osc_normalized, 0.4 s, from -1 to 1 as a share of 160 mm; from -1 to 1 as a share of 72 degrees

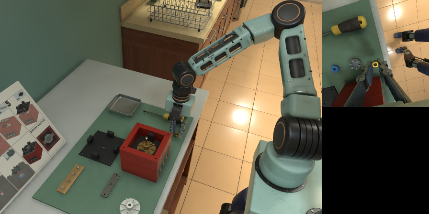R 394 -134 72, -1 1 -100, -100 -1 1, 17. Base. Camera 223 575 855, 24 -70 -67, -93 -36 5

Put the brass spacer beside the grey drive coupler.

[-0.007, -0.011, -0.182, 0.000, 0.000, 0.000, 1.00, 0.000, 0.000, 0.000]
